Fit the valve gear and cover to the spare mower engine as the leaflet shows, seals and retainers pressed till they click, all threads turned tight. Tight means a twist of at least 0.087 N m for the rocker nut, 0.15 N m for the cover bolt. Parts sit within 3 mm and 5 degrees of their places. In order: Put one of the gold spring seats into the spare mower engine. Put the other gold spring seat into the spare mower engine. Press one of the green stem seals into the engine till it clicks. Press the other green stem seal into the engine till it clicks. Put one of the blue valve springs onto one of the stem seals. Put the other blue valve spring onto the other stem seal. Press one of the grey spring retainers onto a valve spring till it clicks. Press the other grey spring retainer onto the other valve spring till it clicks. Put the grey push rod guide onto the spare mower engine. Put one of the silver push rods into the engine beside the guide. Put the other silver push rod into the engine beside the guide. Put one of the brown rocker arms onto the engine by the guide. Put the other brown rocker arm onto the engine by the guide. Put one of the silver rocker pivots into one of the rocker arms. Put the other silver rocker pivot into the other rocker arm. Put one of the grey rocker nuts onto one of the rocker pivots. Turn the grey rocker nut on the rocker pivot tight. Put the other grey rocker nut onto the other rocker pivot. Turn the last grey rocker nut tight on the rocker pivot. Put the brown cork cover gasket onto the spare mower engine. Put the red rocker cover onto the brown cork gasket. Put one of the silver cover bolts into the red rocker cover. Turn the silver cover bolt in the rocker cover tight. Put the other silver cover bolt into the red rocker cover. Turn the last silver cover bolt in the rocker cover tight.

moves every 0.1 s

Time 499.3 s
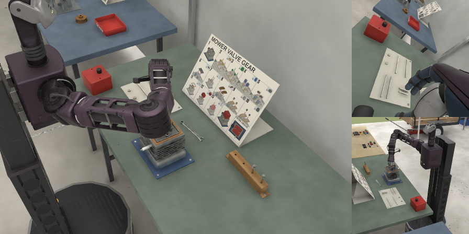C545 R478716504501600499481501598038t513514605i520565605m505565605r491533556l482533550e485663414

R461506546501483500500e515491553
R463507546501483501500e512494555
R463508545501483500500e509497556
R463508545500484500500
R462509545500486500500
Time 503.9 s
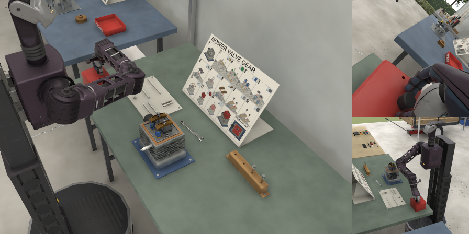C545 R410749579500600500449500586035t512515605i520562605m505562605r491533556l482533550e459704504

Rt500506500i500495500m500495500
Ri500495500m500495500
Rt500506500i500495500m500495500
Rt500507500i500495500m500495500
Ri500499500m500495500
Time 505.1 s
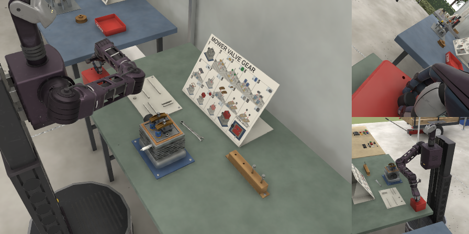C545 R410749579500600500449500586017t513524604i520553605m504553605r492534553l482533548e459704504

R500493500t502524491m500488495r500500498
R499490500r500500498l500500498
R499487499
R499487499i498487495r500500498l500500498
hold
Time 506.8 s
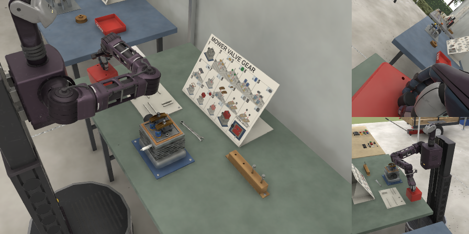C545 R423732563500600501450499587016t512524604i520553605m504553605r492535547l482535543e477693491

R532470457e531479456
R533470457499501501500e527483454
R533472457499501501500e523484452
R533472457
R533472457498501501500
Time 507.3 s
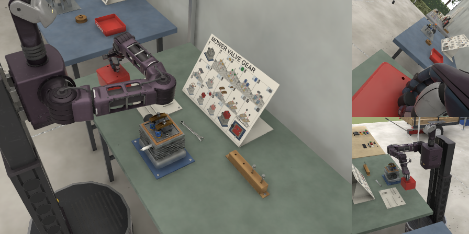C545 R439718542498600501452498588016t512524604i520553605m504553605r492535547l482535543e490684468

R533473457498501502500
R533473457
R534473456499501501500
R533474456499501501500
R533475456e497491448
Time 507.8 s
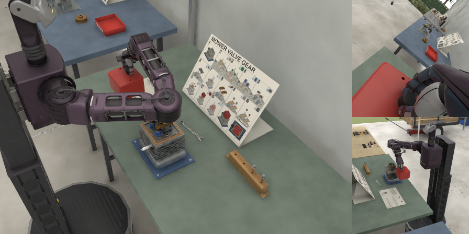C545 R456706521496600500453498588016t512524604i520553605m504553605r492535547l482535543e493680442

R534476456499500502500e493484448
R535477456e489480447
R535477456499501502500e486479451
R534479455e483482453
R535481455499501501500e482484459
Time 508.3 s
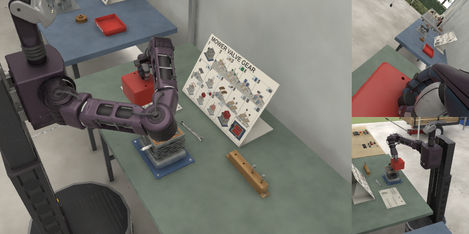C545 R473695499494600500454498589016t512525604i520553605m504553605r492535547l482535543e488672417

R536485454499501501500e480486461
R535490455499501501500e481489467
R531497460499501501500e483493473
R523506470e488499481
R515512481
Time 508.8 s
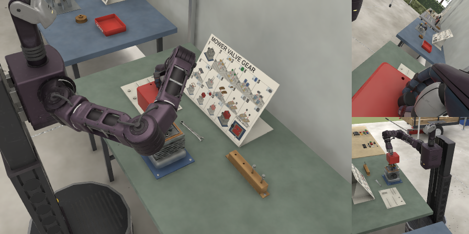C545 R489692479492600499456497590016t512524604i520553605m504553605r492535547l482535543e480668402

R508514490
R503511496
R500505500
R499501501
hold
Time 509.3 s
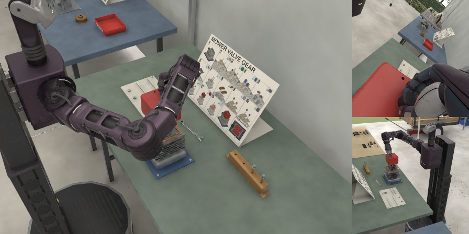C545 R492697476492600499456498590016t512525604i520553605m504553605r492535547l482535543e479670400

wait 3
R498499501i497486495r500501499
hold
R498499501500501500500
hold
hold
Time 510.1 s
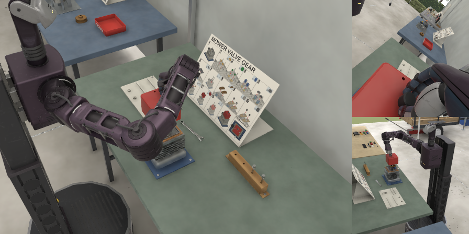C545 R491697476492600499456498590017t512524604i519553605m504553605r492536547l482535542e479670400

R496507502
R493516503499500499500
R493522502499499498500
R495523501
R497521501500500498500
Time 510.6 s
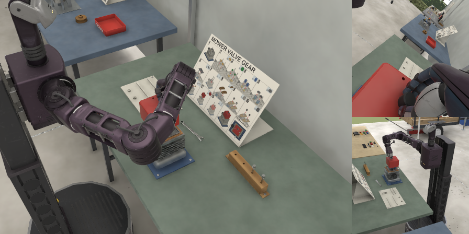C545 R489706477494600498456499590017t512524604i519553605m504553605r492536547l482535542e479672399

R497518501500500498500
R498514501499500498500
R498510501499500498500
R499507501
R499505501
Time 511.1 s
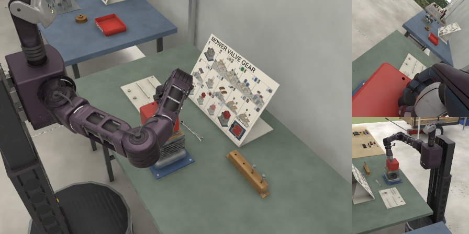C545 R489712477497600497456501590017t512524604i519553605m504553605r492536547l482535542e478674398

hold
hold
hold
R498500500
R498502500501500499500
R499504500
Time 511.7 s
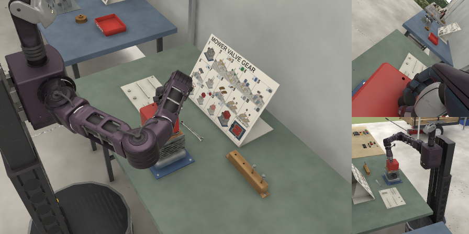C545 R489713477498600498456501590017t512524604i519553605m504553605r492536547l482535542e478675398

R499504500
R501503500
R503501500
R505500500
R504500499t502523492
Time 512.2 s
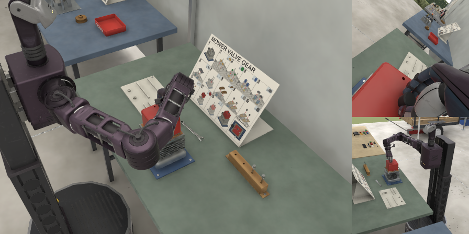C545 R491715477498600498456501590017t512524604i519553605m504553605r492536547l482535542e478675398

R503502499500500502500
R502502500500500503500
R501502500501500504500
R500502500501500504500
hold
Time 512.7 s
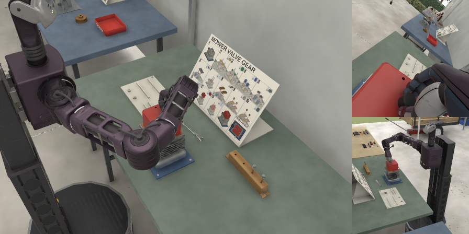C545 R492716476492600500456497590017t511524605i519553605m504553605r492536547l482535542e478676398

hold
hold
R494493502499500497500
R489487503498500494500
R490487503
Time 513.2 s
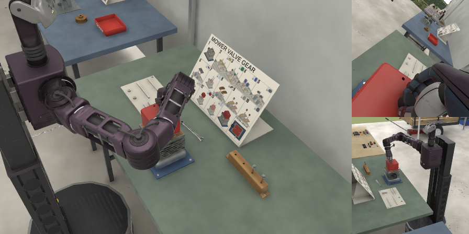C545 R489713477497600498456501590017t511524605i519553605m504553605r492536547l482535542e478676398

Re498494498
hold
hold
hold
R499501502499501499500
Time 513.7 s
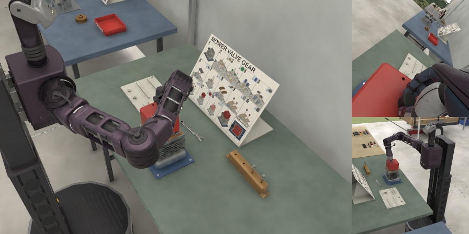C545 R489713477498600498456501590017t511524605i519553605m504553605r492536547l482535542e478674397

R499502502498501499500
R499504502498501499500
R499505501
R501503500
R503501499
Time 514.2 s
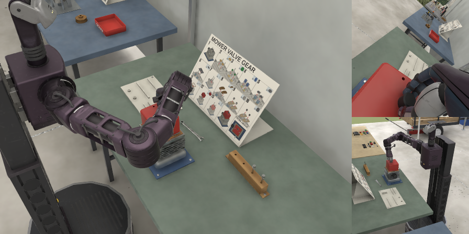C545 R490715477499600496457503590017t511524605i519553605m504553605r492536547l482535542e478674398

R504500499
R504501500
R503501500500500502500
R502502500501500503500
R501502500501500504500
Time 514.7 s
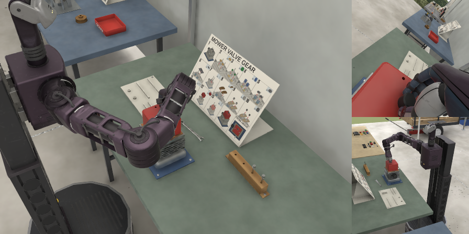C545 R491716477496600497457502590017t511523605i519552605m504553605r492536547l482535542e479675398

R500502500501501504500
hold
R499500500500500501500
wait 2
R499501500t502519494i499490496m500492497
Rt501507499i500496499m500497499
Rt500499500i500501500m500501500
Rt500497500i499503500m500503500
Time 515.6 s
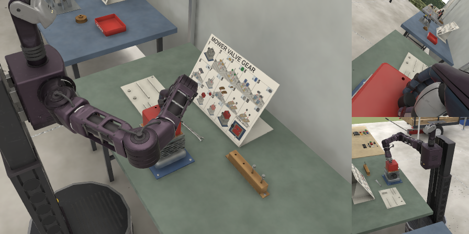C545 R491716477493600498457499590019t511522605i520554606m504554605r492536547l482535542e479675398

Rt500495500i499505500m500505500
Rt501490499i500511499m500511500r500499503l500499503
Rt501490499i501509500m501512500
Rt502491499i501505500m502511500r500498506l501498505
Rt501498500m502508500r500499503l500499502
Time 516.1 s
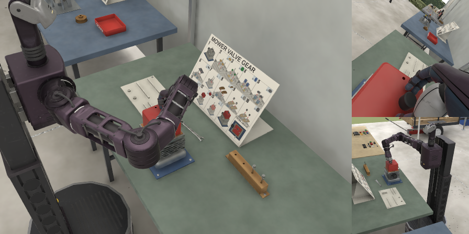C545 R491716476493600498457499590041t513512604i520564605m505566604r492534551l482533547e479675398

Rt500502500
Rm501503501r500500502l500500501
R499498501m500499501r500500504l501500503
R499495501m499497501
R499492501m499498500
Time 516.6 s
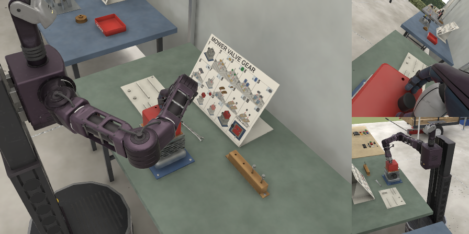C545 R491715476493600498457499590039t512514604i520564605m506567605r492534555l482533549e479675398

R499489501t501510499i500495499m499496499r500500499
R499486501t500501501i500499500m500497500r500499500
R499484501t501507500i500496500m500496500r500500499
R499488501t500496501i500503501m500499501r500500501
Ri500502500
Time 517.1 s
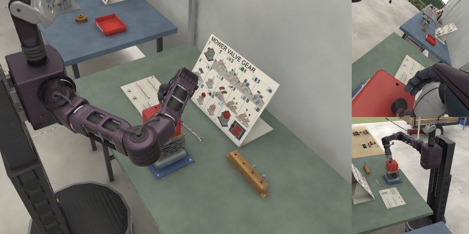C545 R491710477493600498457499590030t513520604i520561605m505563605r492534555l482533550e479674399

Rm500501500
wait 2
Rt500498500i500502501
Rt500493501i499508502m499493497
Rt500485501i497514501m499481483
Rt500481500i494520499m500475468
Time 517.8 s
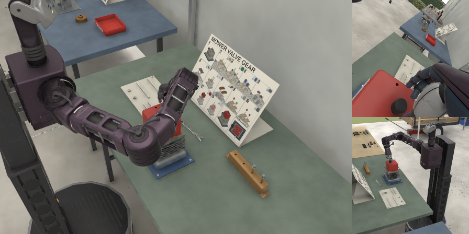C545 R491709477493600497457499590044t513505606i518574607m504549595r492534556l482533550e479674399

Rt500481498i495516498m501482463
Ri496511497m501492478
hold
Rt500497499m500500496
hold
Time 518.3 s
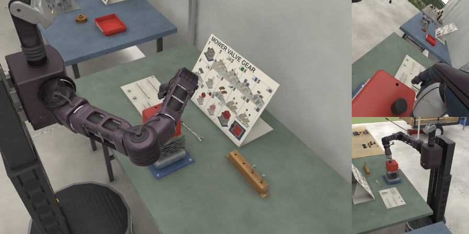C545 R491709477493600497457499590059t513490603i513585605m505537564r492534556l482533550e479674399

Rm500500497
hold
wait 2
R504494498500502500500t500507501i499495499
R510489495500505500500t500513497i499488491
R518489491500512500500t500516490i500488490
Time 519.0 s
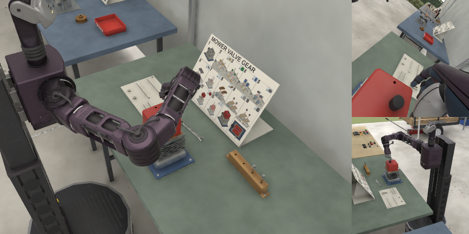C545 R494707475492600498461499592044t513499603i512575601m505537562r492534556l482533550e479673399

R524494488500519499500t500513487i501490487
R530500484500526499500t500510490i501491493
R534504482500530499500t501511495i501490497
R537508481500531499500t501511498i501490499
R538510481500532498500t501505499i501495500
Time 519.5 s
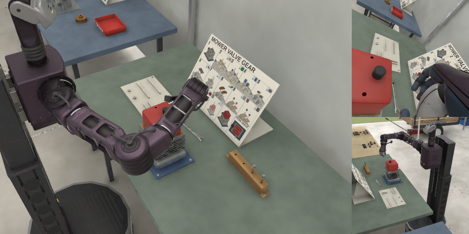C545 R508708468493600501501499600021t514516591i514562592m505537562r492534556l482533550e474675393

R538512481499533498500i500495500
R537513481499533498500i500497500
R536514481499532498500
R537515481499533498500t500503500e496500497
R537516481499533498500t500504500
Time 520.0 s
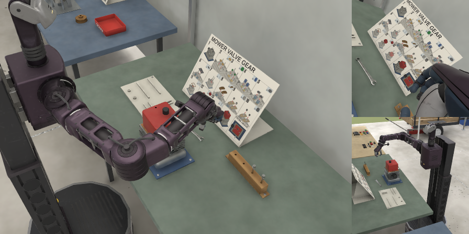C545 R527715458496600503553500585017t514518591i514557592m505536562r492534556l482533550e472677390

R537515482499533498500t500502500i501498499r500500499
R536517482499533499500t500505498i501494497m500500498r500500498l500500499
R536517483498533499500t500501499i500498499m500501500r499500500l500499500
R535518483498532499500t500501500i499502501m500500501l500500501
R535518483498532498500m500500501r500500501l500500501
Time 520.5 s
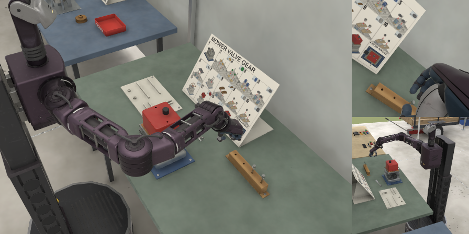C545 R547724448498600502592501539012t514522590i514556591m505537562r491534555l482533550e475677393

R536519482498533499500
R535519483498533499500e518500524
R533520484498532499500e518499527
R531519486499529499500
R526517488499524499500
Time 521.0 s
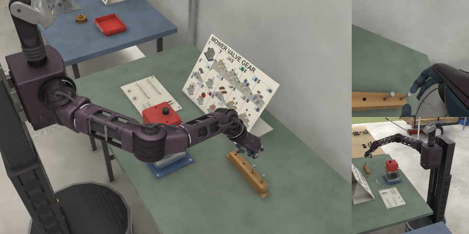C545 R564733440499600501599501488013t514522590i514557592m505537562r492534556l482533550e483677405

R521516490499518499500
R516515492499510499500
R511514495499504500500
R505508498499501500500
R501503500
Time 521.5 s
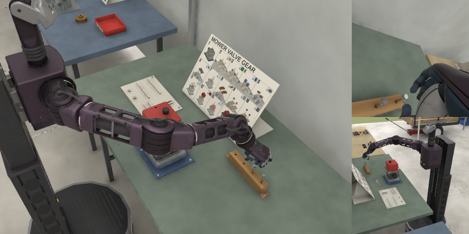C545 R571739437500600500597500475013t514522590i514557592m505537562r492534556l482533550e487681414

hold
hold
hold
R500507507500496500500
R502515512500493500500
R503521513500491499500
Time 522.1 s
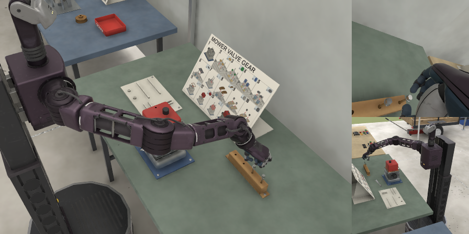C545 R571741438500600500598500478013t514522590i514557592m505537562r492534556l482533550e488682415

R502522509500491499500
R500519504500490499500
R499515502500490500500
R499510501500490500500
R498508502500491500500
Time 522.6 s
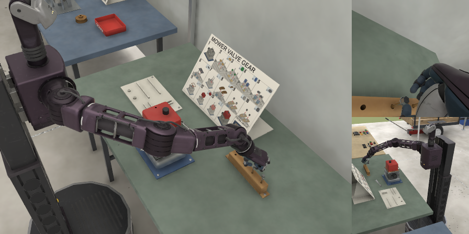C545 R572751441500600500600500496013t514522590i514557592m505537562r492534556l482533550e489687417

R499505501
R498503500
R499501500
hold
hold
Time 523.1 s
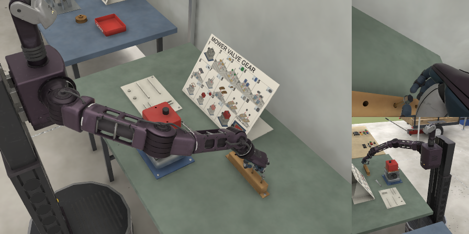C545 R572753441500600500600500501013t514522590i514557592m505537562r492534556l482533550e488689417

R498499501500499500500t501505500i501495500
hold
Ri501495500
Rt500502500i500495500
Ri500495500
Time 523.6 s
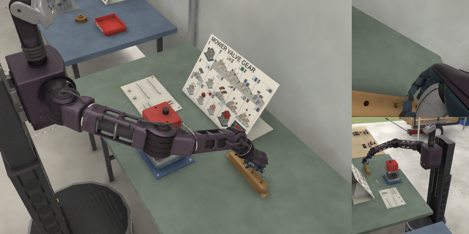C545 R572753441500600500600500502004t515527590i515550592m505537562r492534556l482533550e488689417

Rt500501500i501495500
Rt500502500i501495500
Rt500500499i500498498
Rt500504497i500496497m500500498r500500498l500500498
Rt501508495i501493495m500500497
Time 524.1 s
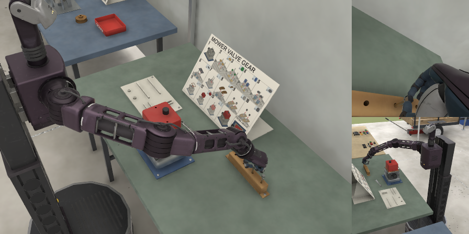C545 R572753441500600500600500502004t515526590i515548591m505537561r492534555l482533549e488689417

Rt501508496r500500497l501500498
R499496500t501510496i502492496m500500497l501500498
R499494500t501508497i501493497r500500498
R498490500t501505498i501496498m500500497r500500498l500500498
R498488501t501504498i500496498r500500498l500500498
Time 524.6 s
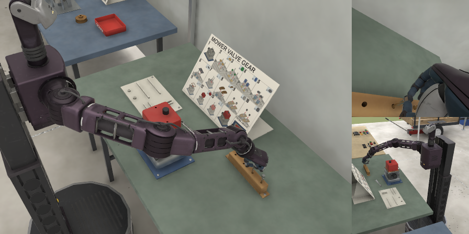C545 R572751441500600500600500502003t515527590i516548592m505537557r492534551l482533546e488688417

R498484501m500500497r500500498
R498481500r500501498l500501499
R499475500m500501499l500501499
R499472501e499487496
R498479501e499488497
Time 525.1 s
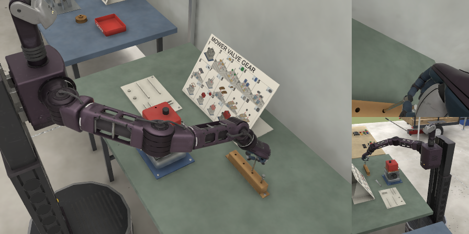C545 R572742441500600500600500502004t515527590i515548592m505537555r492535549l482534545e488683414

hold
hold
hold
hold
R494491502
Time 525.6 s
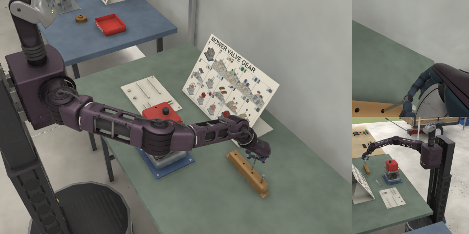C545 R572740441500600500600500502004t515527590i515548592m505538555r492535549l482534545e488682414

R487484503
R471482504
R458486506
R454491507r499501499
R459495507t501506498i501495498m500500499l500501499
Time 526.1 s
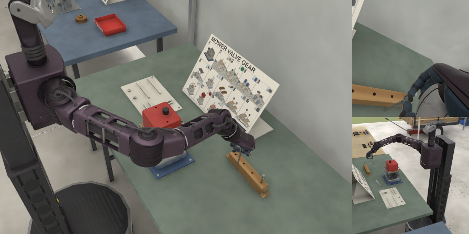C545 R556733443501600500600499501004t515527590i515548592m505538555r492535549l482534545e481678402

R474499505t501507497i501494497
Rm500500498r500501499l500501499
R498500501r500501499
Rt500504498i501496498
Rm500500501
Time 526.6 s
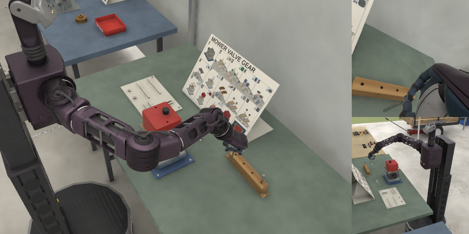C545 R552733444500600500600500502004t515527590i515548592m505538553r491536548l482535543e479678398

Rr500499500l500499500 B500498495
Rr500499501 B501494482
B501488464
B502482447
B502479438
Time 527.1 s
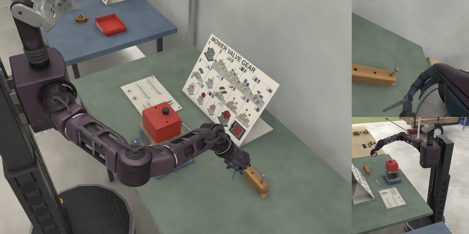C545 R551733419500600500599500490004t515527590i516548592m505538554r491535549l481534544e474678386

B502480439
B501482445
R498497503500500499500 B501487460
B501493480
hold
